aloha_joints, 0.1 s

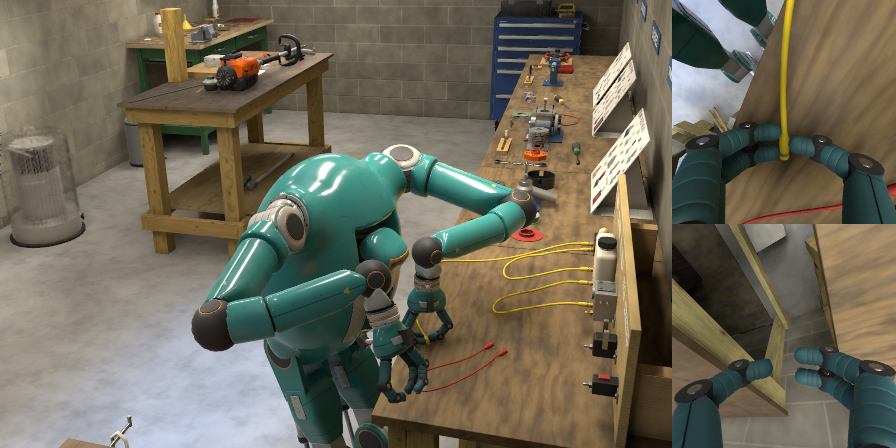R joints 37 78 -17 129 64 -91 -39, 438 -346 104, 41 -10 -90, 2 99 -10, 21, tips 0 -20 129, 12 18 130, -12 18 130. L joints 87 29 -81 123 76 -87 -24, 272 -9 -1, 0 0 -100, 72 70 0, 7, tips 0 13 129, 12 -11 130, -12 -11 130. Torso joints 470. Base. Camera 1074 -1352 954, -57 72 -38, 79 61 -3
[1.525, 0.510, -1.413, 2.144, 1.319, -1.511, -0.420, 0.05, 0.000, 0.013, 0.129, 0.012, -0.011, 0.130, -0.012, -0.011, 0.130, 0.651, 1.358, -0.297, 2.247, 1.113, -1.596, -0.681, 0.16, 0.000, -0.020, 0.129, 0.012, 0.018, 0.130, -0.012, 0.018, 0.130, 0.470, 0.000, 0.000, 0.000]

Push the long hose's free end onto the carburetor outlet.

[1.522, 0.510, -1.418, 2.142, 1.316, -1.509, -0.421, 0.05, 0.000, 0.015, 0.130, 0.012, -0.007, 0.131, -0.012, -0.012, 0.131, 0.653, 1.358, -0.297, 2.247, 1.113, -1.597, -0.681, 0.17, 0.000, -0.020, 0.129, 0.012, 0.018, 0.130, -0.012, 0.018, 0.130, 0.470, 0.000, 0.000, 0.000]
